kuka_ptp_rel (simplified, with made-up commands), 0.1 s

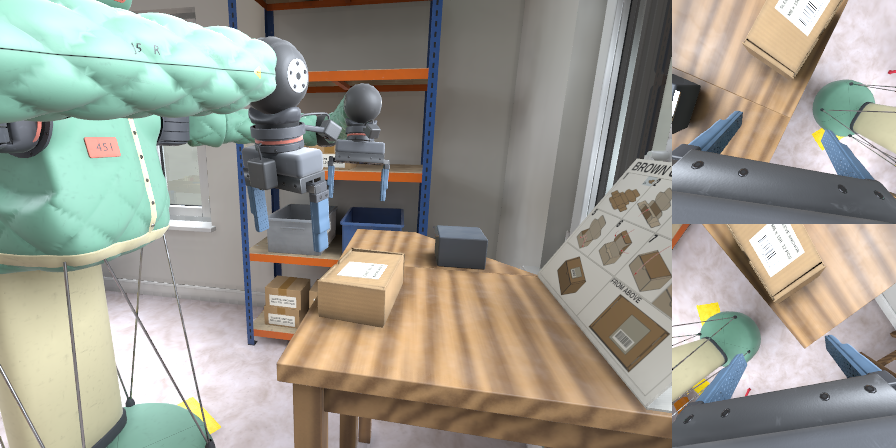R joints 90 57 -85 127 95 -84 5, 611 -183 972, 1 18 -98, 91 -41 -6, 110. L joints 86 54 -80 123 95 -87 -6, 641 169 973, -1 -18 -98, -97 -25 6, 110. Torso joints 594. Base. Camera 802 -664 1110, -24 94 -24, 97 25 1

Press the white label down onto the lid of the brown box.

END
